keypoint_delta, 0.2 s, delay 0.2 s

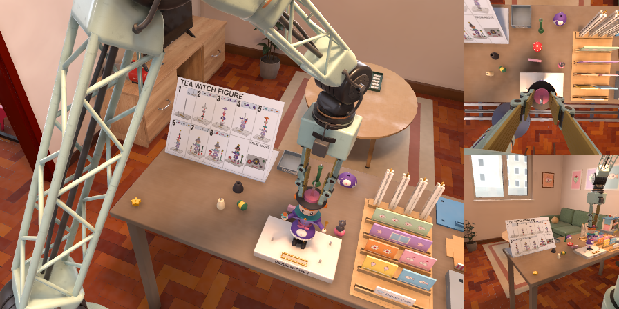R 235 698 652, 0 100 0, 87 0 -49, 41. Camera 956, 2 66 75, 100 -3 0

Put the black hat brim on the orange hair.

R500501500485500508515500492
